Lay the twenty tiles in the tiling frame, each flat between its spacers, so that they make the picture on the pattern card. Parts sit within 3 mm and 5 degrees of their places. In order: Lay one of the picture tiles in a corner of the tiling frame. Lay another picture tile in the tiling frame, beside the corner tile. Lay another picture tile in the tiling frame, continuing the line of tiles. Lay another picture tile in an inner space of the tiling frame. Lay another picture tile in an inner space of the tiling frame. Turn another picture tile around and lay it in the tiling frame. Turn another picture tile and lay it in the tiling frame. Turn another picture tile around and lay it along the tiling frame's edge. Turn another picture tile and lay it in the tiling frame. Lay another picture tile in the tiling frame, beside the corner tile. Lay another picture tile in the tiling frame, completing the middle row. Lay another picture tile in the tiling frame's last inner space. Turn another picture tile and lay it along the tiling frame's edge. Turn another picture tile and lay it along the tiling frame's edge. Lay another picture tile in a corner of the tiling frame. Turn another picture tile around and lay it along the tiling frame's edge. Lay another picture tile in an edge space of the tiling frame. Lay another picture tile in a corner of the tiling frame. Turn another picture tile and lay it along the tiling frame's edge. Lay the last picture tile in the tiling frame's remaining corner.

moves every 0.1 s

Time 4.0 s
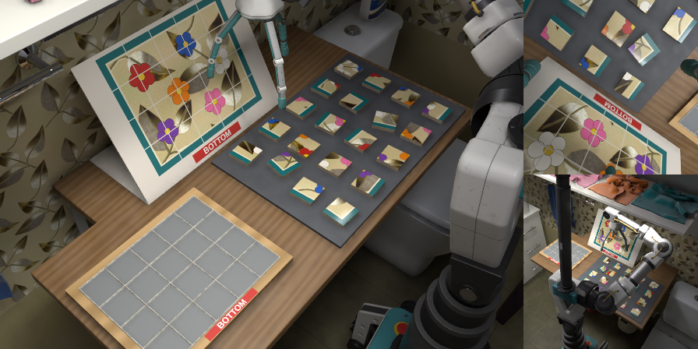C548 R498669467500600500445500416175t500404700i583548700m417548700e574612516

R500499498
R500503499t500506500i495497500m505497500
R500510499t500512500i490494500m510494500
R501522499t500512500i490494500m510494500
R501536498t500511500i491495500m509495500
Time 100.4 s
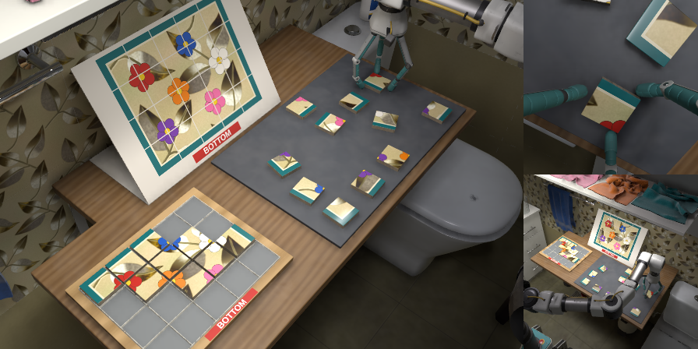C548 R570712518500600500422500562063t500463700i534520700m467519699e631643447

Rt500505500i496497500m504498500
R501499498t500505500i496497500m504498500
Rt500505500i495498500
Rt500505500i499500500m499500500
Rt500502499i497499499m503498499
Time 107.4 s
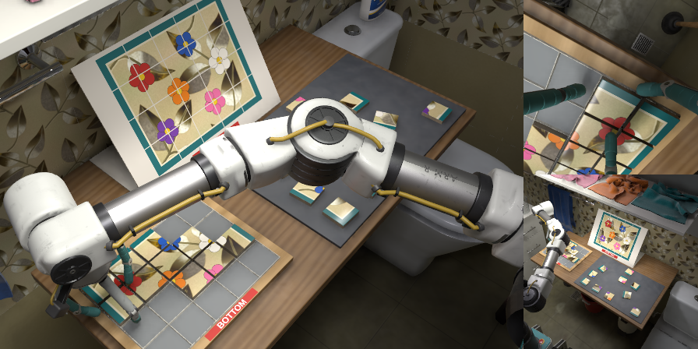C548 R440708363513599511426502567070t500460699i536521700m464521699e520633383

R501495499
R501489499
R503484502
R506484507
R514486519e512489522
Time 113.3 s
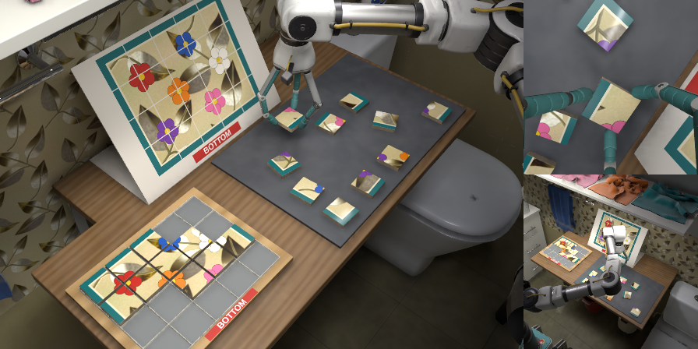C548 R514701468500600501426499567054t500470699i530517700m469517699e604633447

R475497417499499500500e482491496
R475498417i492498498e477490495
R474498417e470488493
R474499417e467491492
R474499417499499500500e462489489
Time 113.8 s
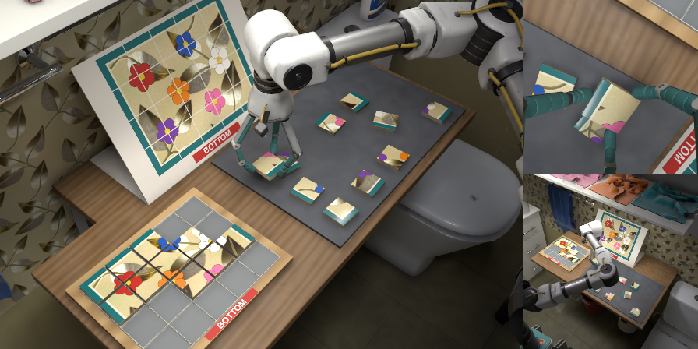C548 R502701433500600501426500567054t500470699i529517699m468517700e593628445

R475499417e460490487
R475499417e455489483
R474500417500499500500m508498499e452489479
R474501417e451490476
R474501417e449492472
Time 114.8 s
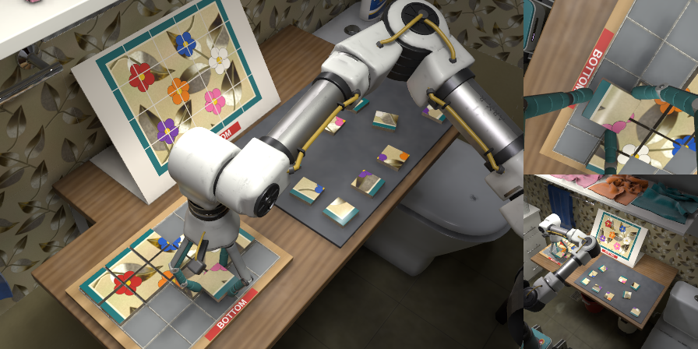C548 R481704370500600501424500565054t500470699i529517699m469518700e554620424

hold
hold
hold
R500499499
hold
R500500499
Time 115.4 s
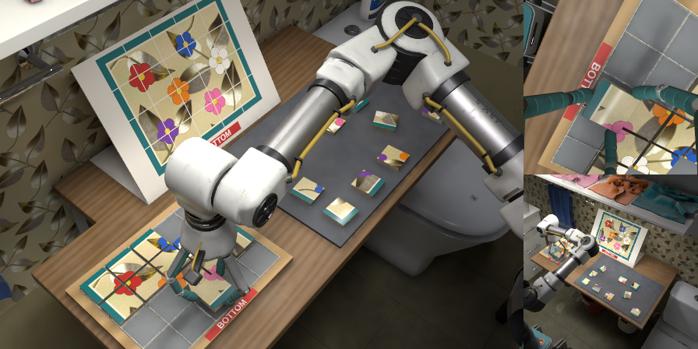C548 R480705368500600500424500565054t500470699i529517699m469518700e552621424

R500506498500499500500t500502500i494498500
R501512498500498500500m507498499
R501515498t500501500i494498499
R500513498i494498499m506498499
R500508498
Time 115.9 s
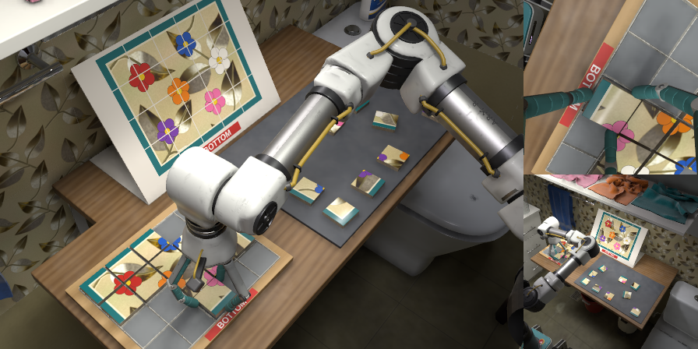C548 R480709367500600500423500564055t500469699i530517700m469518700e551623424

Ri496499499m505499499
R500500499t500501500i499500500m502500500
R500498499t500499500i501500500m500501500
Rt500498500i501501500m499501500
Rt500498500i502501500m499501500
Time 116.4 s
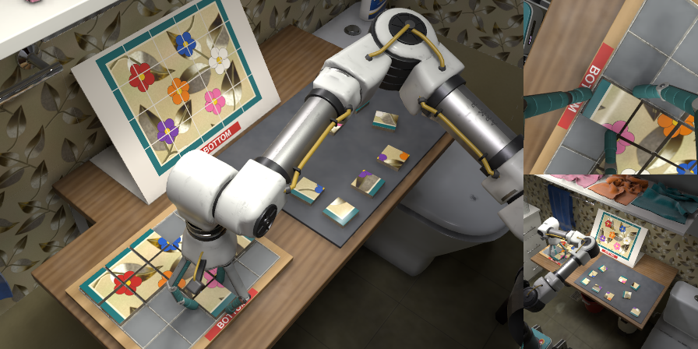C548 R480710367500600500423500564058t500468699i531518700m467519700e551624424

Rt500497500i502501500m498501500
Rt500493500i505503500m496503500
Rt500492500i504502500
Rm499501500
hold
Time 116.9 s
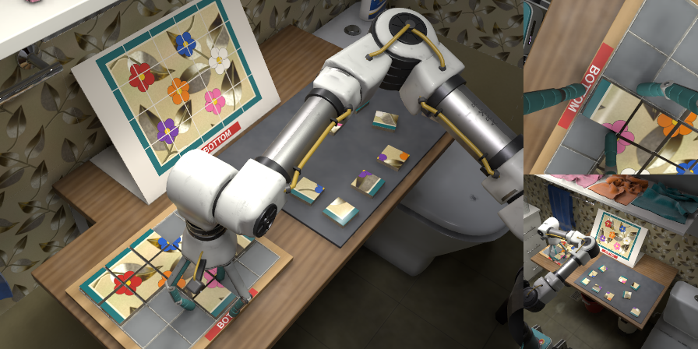C548 R480710367500600500423500564070t500459699i536521700m464521700e551624424

R501495498
R501489498
R503483501500501500500
R507480506500504500500
R517481515500508500500
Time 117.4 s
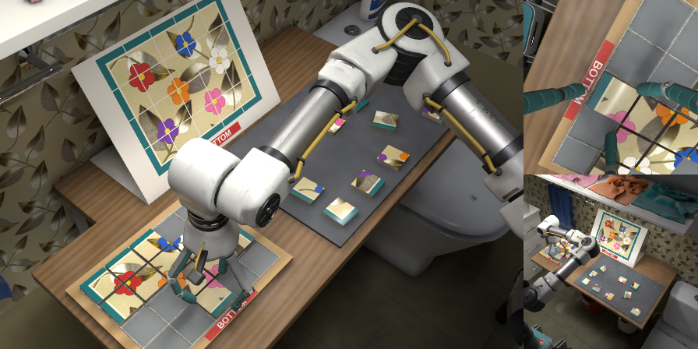C548 R481706368500600500424500565070t500459699i536521700m464521700e553622425

R529484527500514500500e533491520
R541488538500519499500e548492528
R550491547500524499500e560494532
R555494552500527499500
R557497554500528499500
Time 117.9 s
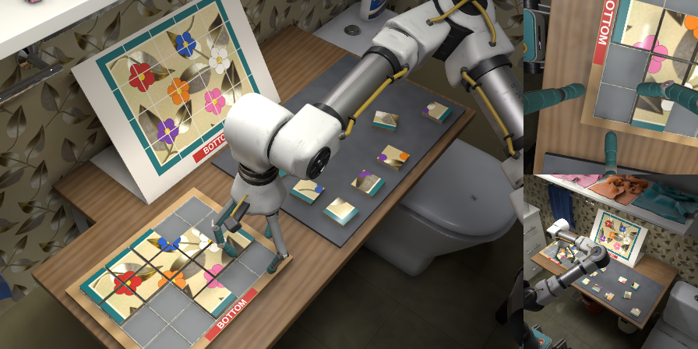C548 R501701387500600500449500586070t500459699i536521700m464521700e574619436

R558499554501528499500
R557499554501528499500e576514523
R557499554501528499500e576516517
R557498554500528499500e578519512
R558499554500528499500
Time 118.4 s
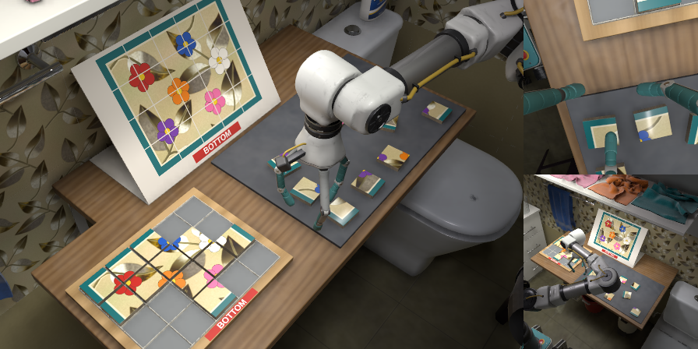C548 R526701411500600499490500599070t500459699i536521700m464521700e608625445

R558499554500528499500
R558499554501528499500
R557500554501528499500
R557501554501528499500
R557502554501528499500
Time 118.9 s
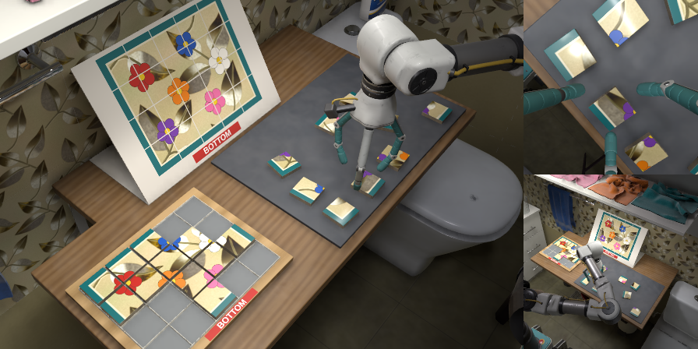C548 R551701435499600499532501595070t500459699i536521700m464521700e639640444

R554503551501526499500
R548504545501524499500
R538505535501519499500
R527506524501513499500
R516504514501508499500
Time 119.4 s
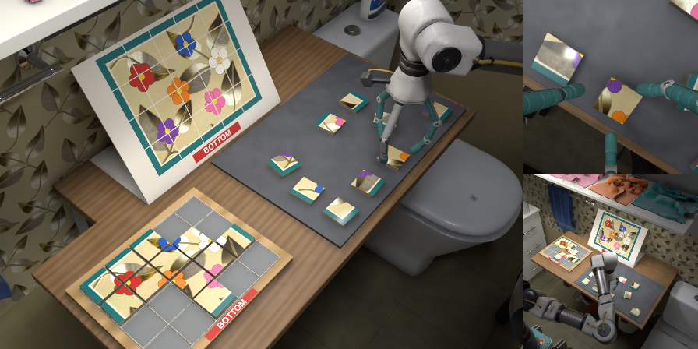C548 R569704452500600499558501581070t500459699i536521700m464521700e657652437

R508502506
hold
hold
hold
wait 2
R499498498
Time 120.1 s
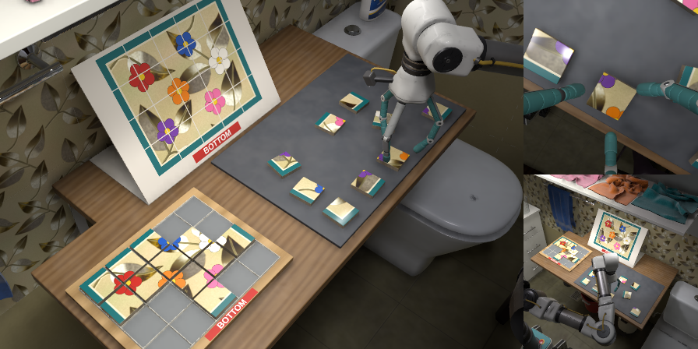C548 R570704453500600500560500580070t500459699i536521700m464521700e658653437

hold
hold
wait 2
R500507499
R500515500
R501519500500499500500
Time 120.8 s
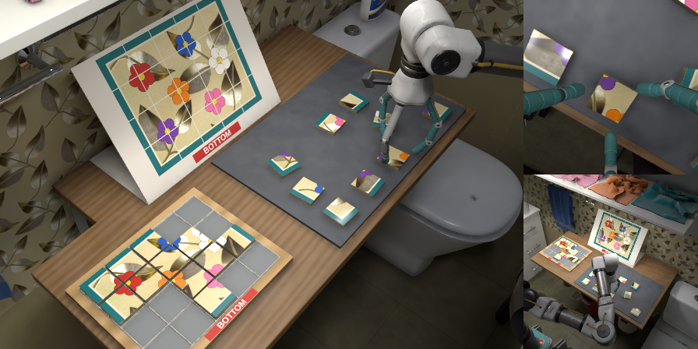C548 R570706454501600500560500580070t500459699i536521700m464521700e658653437

R501517499
R501511499
Rt500503500i497498500m503498500
R500502499t500505500i495497500m504497500
Rt500505500m504497500
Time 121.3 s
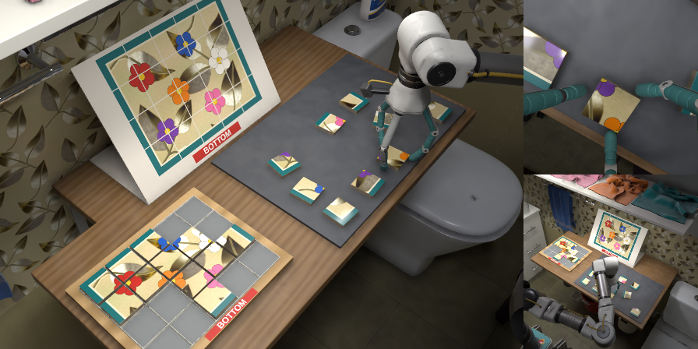C548 R570712454501600500559500581064t500462699i533519700m466519700e659654436

Rt500505500i495497500m505497500
Rt500505500i495497500m505498500
Rt500505500i495497500m500501500
Rt500505500i499500499
Rt500502500i495498499m505497499
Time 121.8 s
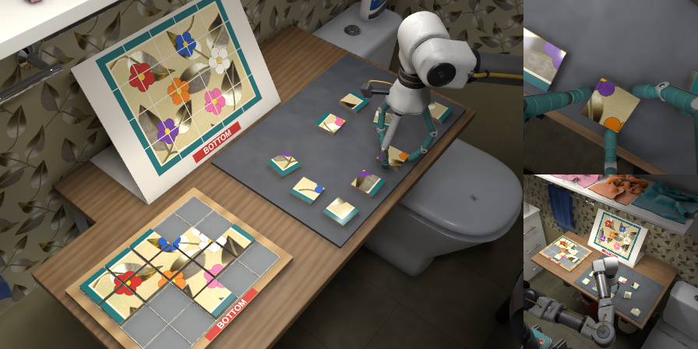C548 R570712454500600500559500580057t500469700i531518700m468519700e659654436

Rt500503499i492495498m510494498
hold
Rt500504499i491496498
R498495497500499500500
R496487494501497500500m508497498
R485477486501493500500i492497499
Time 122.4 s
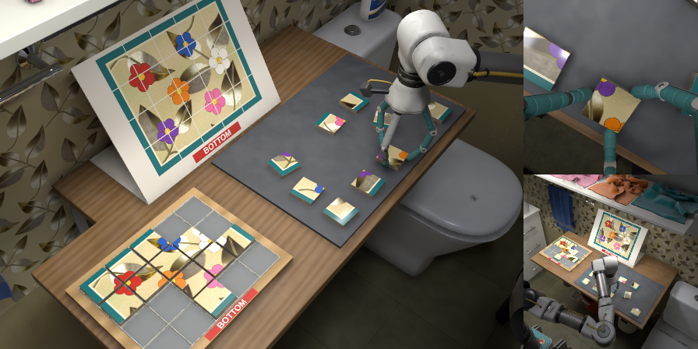C548 R569710453500600500558500582054t500469699i530517699m469517700e658654436

R468469472501488499500
R452471460501483499500
R442479451501479498500e445458518
R439489447501476498500e439455516
R438494447502475498500e433453511
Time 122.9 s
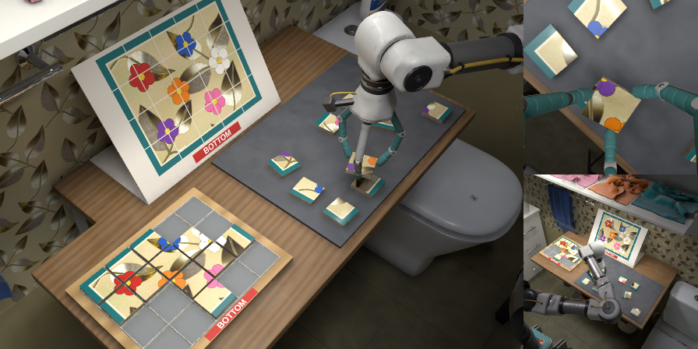C548 R547701436503600503532497595054t500469699i530517700m470517699e639639444

R438497446501475498500
R437498446501475498500
R437499446500475498500i491498498m508497499
R437499446500475498500e421476491
R437499446500475498500e420480485
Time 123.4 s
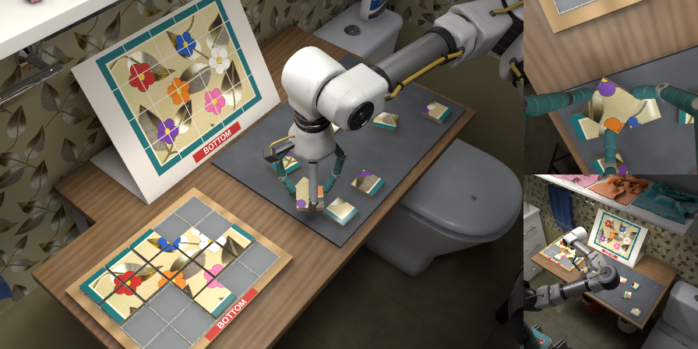C548 R520701414506600506495495600054t500470699i530517700m469517700e604623445

R437499446500476498500e420484479
R437498446501475497500e421489474
R438499446500475497500e423494469
R438499446500475497500e425499464
R438500446500476497500e430502460
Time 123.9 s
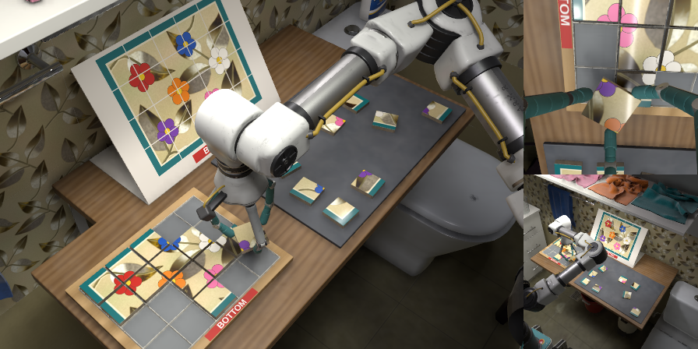C548 R492701391509599509458496591054t500470699i530518700m469517700e568618432

R437501446500475497500e432506455
R437502446500475497500e433509449
R441503449500477497500
R448505454500480497500
R459506464500484498500
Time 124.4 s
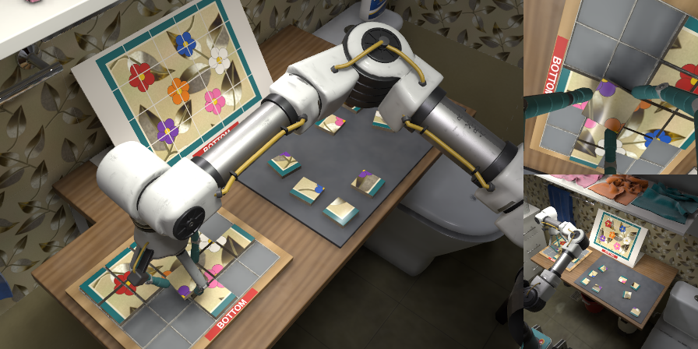C548 R466703370511599512430499571054t500470699i530518700m469517700e539621410

R472507475499488499500
R484505485500493500500i492497499m509498499
hold
R498500497500499501500
hold
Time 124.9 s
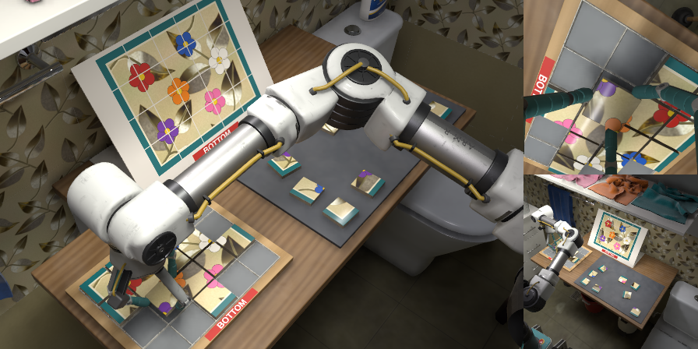C548 R460704366511599513424500565054t500470699i530518700m469518700e532625403

hold
hold
hold
R501499499
R501500499
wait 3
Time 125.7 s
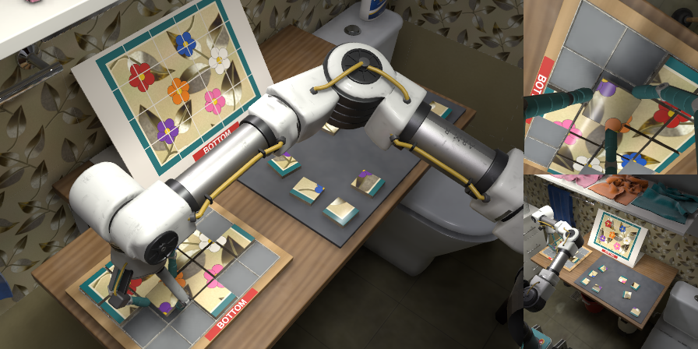C548 R460705366510599512424500565054t500470699i530518700m469518700e532625403

R501504498
R501509497t500502500i493498499
R501512497t500501500m508498499
R501510498m507498499
R500506499i494498499
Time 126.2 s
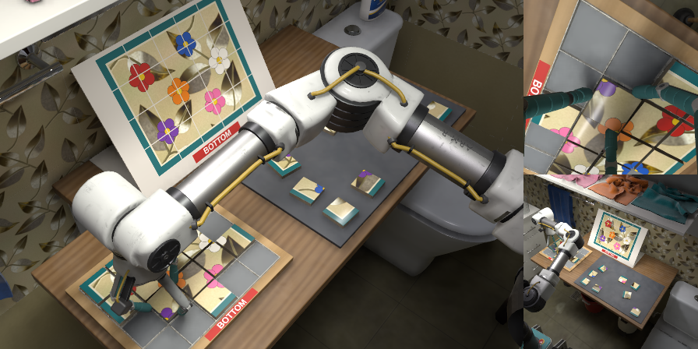C548 R460709365511599512424500565055t500470699i531518700m469518700e531627403

R500503499i495498499m505498499
R501500499t500501500i498500500m502499500
R501498499t500499500i500501500m499500500e499498498
Ri501501500m499501500
Rt500498500i502501500m498501500
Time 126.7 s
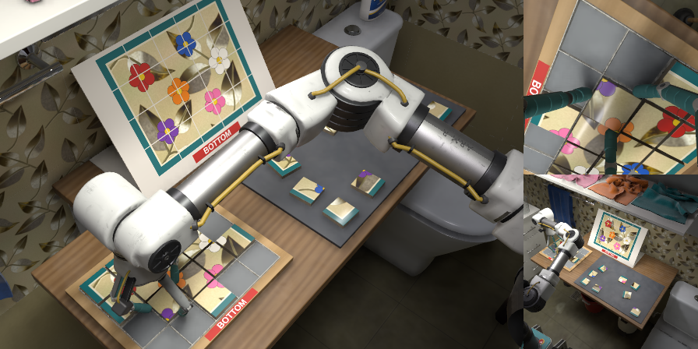C548 R460709365510599512424500565058t500468699i532518700m468519700e532627403

Rt500497500i502502500m498502500
Rt500492500i505503500m496503500
Rt500492500m496502500
Ri502501500m498500500
hold
R500495498
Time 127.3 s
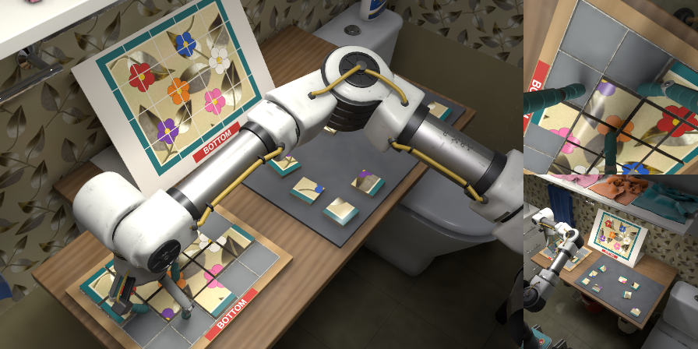C548 R460709365511599512424500565070t500459699i536521700m464521700e532626403

R500489498
R503483501
R508482507
R518484517499499500500
R529487530499497500500
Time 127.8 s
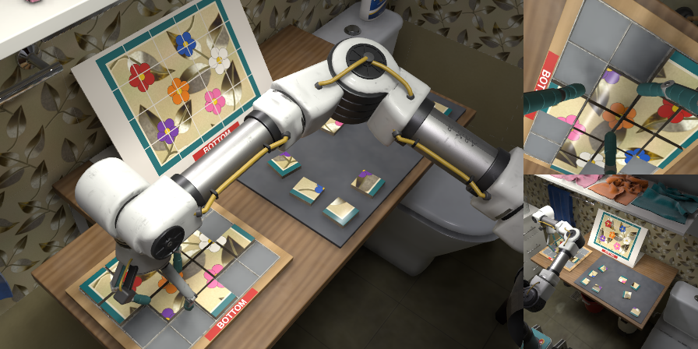C548 R463703368510599512424500565070t500459699i536521700m464520700e534624406

R541490543498496500500e540492545
R550492553498495501500
R555495558498495501500
R557497560498494500500
R558498560498494500500e568508548
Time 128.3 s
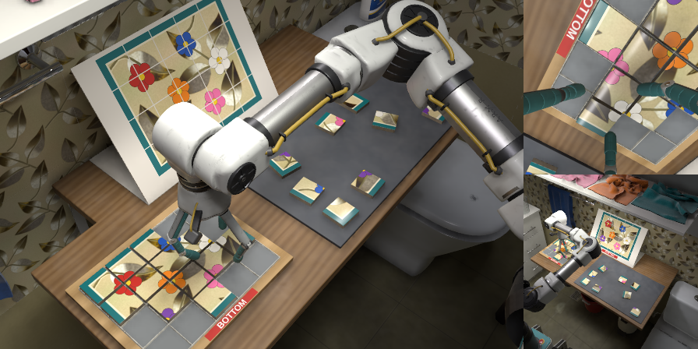C548 R483701390507599510419500559070t500459699i536521700m464520700e558622428

R558499561498494500500e570509542
R558499561498494500500e575511537
R558500560498494500500e575514531
R557499561498495500500e576516525
R557498560498495500500
